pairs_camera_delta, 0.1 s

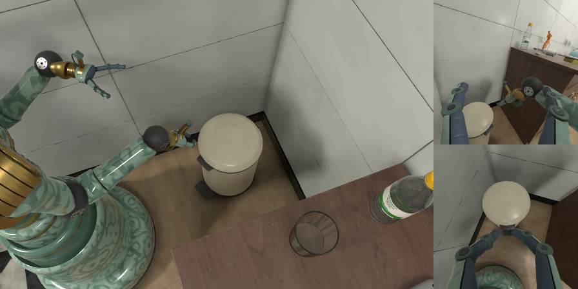R -78 -18 1017, 43 -2 90, 67 67 -31, 13, tips 0 -12 96, 0 12 97. L -254 -159 848, 97 25 -4, -23 83 -51, 83, tips 0 50 96, 0 -49 97. Camera 1545, -1 -41 -91

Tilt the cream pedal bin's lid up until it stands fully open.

R: position x=+0 y=+8 z=+18 rotation rx=+0.0 ry=+0.1 rz=+0.0 grip=+1 thumb thumb_x=+0 thumb_y=+0 thumb_z=+0 index index_x=+0 index_y=+0 index_z=+0 | L: position x=+0 y=+9 z=+19 rotation rx=+0.1 ry=+0.0 rz=+0.0
